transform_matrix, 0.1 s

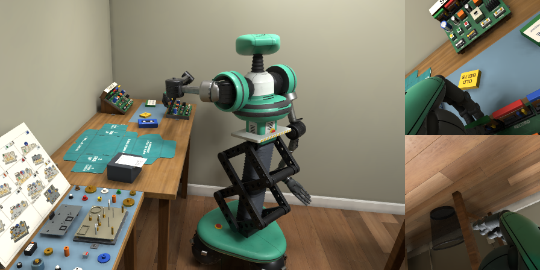R -200 -287 451, -95 32 -1, -20 -63 -75, 96, tips 15 -12 123, 21 106 124, 4 106 125, -13 107 122, -28 104 102. L 612 144 876, 0 4 -100, -61 -79 -3, 4, tips 15 -36 124, 24 -54 126, 6 -56 125, -10 -43 55, -22 -42 51. Base. Camera -944 1301 1546, 66 -63 -41, -66 -75 7
right matrix: 0.244 -0.203 -0.948 -0.200 0.711 -0.628 0.317 -0.287 -0.660 -0.752 -0.009 0.451; gripper: 0.096; thumb: 0.015 -0.012 0.123; index: 0.021 0.106 0.124; middle: 0.004 0.106 0.125; ring: -0.013 0.107 0.122; little: -0.028 0.104 0.102
left matrix: 0.790 -0.614 -0.001 0.612 -0.613 -0.789 0.044 0.144 -0.028 -0.034 -0.999 0.876; gripper: 0.004; thumb: 0.015 -0.036 0.124; index: 0.024 -0.054 0.126; middle: 0.006 -0.056 0.125; ring: -0.010 -0.043 0.055; little: -0.022 -0.042 0.051
base: 0.000 0.000 0.000

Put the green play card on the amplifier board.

right matrix: 0.244 -0.202 -0.948 -0.200 0.711 -0.628 0.317 -0.287 -0.660 -0.751 -0.009 0.452
left matrix: 0.790 -0.614 -0.004 0.611 -0.613 -0.789 0.045 0.145 -0.031 -0.033 -0.999 0.873; gripper: 0.005; thumb: 0.015 -0.035 0.124; index: 0.024 -0.055 0.126; middle: 0.006 -0.057 0.125; ring: -0.010 -0.044 0.055; little: -0.022 -0.042 0.050
